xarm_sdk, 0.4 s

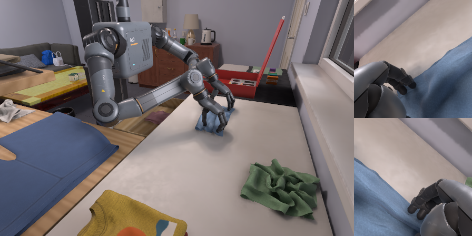R 546 -142 778, -4 1 -100, 100 -2 -4, 48, tips 17 15 124, 27 80 125, 6 81 124, -15 78 121. L 541 72 778, -2 -1 -100, -100 3 2, 82, tips 17 2 124, 28 -95 125, 6 -97 125, -17 -96 121. Base. Camera 670 -877 1199, -33 82 -47, 93 37 0
right.set_servo_cartesian([545.8, -141.9, 778.3, -177.6, -0.4, 88.9])
right.set_gripper_position(429)
right.move_thumb(16.7, 15.2, 123.8)
right.move_index(26.5, 79.8, 124.9)
right.move_middle(5.6, 80.6, 124.4)
right.move_ring(-15.4, 78.5, 121.1)
left.set_servo_cartesian([540.8, 71.9, 778.2, 178.8, -0.7, -91.9])
left.set_gripper_position(725)
left.move_thumb(16.7, 2.1, 123.6)
left.move_index(28.0, -95.5, 125.1)
left.move_middle(5.6, -97.1, 124.5)
left.move_ring(-17.0, -95.7, 121.2)
base.move(0.0, 0.0, 0.0)

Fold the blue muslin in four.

right.set_servo_cartesian([546.0, -142.4, 774.6, -177.0, -0.4, 88.9])
right.set_gripper_position(543)
right.move_thumb(16.6, 9.9, 123.8)
right.move_index(27.8, 88.6, 124.7)
right.move_middle(5.6, 87.4, 124.3)
right.move_ring(-15.5, 83.7, 121.2)
left.set_servo_cartesian([537.6, 72.2, 776.2, 178.2, -0.7, -91.8])
left.set_gripper_position(820)
left.move_thumb(16.6, 7.2, 123.6)
left.move_index(28.1, -99.7, 125.1)
left.move_middle(5.6, -104.8, 124.5)
left.move_ring(-17.1, -100.2, 121.2)
base.move(0.1, 0.0, 0.0)
